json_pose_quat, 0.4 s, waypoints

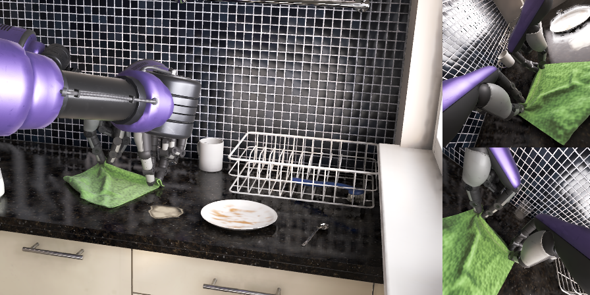R 740 388 31, 0 -1 -100, 75 66 0, 0, tips 27 66 218, 42 90 219, 11 91 219, -18 75 98, -39 73 89. L 664 564 51, 0 0 -100, -97 26 0, 0, tips 27 -66 218, 42 -90 220, 11 -92 219, -18 -75 98, -39 -74 89. Camera -12 -1170 614, 52 81 -27, 85 -53 4
{"right": {"position": [0.740, 0.388, 0.031], "rotation": [0.002, 0.414, 0.910, -0.003], "gripper": 0.000, "thumb": [0.027, 0.066, 0.218], "index": [0.042, 0.090, 0.219], "middle": [0.011, 0.091, 0.219], "ring": [-0.018, 0.075, 0.098], "little": [-0.039, 0.073, 0.089]}, "left": {"position": [0.664, 0.564, 0.051], "rotation": [0.001, -0.609, 0.793, 0.001], "gripper": 0.000, "thumb": [0.027, -0.066, 0.218], "index": [0.042, -0.090, 0.220], "middle": [0.011, -0.092, 0.219], "ring": [-0.018, -0.075, 0.098], "little": [-0.039, -0.074, 0.089]}}

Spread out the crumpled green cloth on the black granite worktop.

{"right": {"position": [0.731, 0.385, 0.082], "rotation": [0.003, 0.413, 0.911, -0.002], "thumb": [0.029, 0.092, 0.210], "index": [0.039, 0.079, 0.215], "middle": [0.010, 0.081, 0.214], "little": [-0.038, 0.073, 0.089]}, "left": {"position": [0.657, 0.560, 0.102], "thumb": [0.029, -0.091, 0.209], "index": [0.038, -0.077, 0.215], "middle": [0.010, -0.082, 0.214], "ring": [-0.018, -0.076, 0.098], "little": [-0.037, -0.073, 0.089]}}
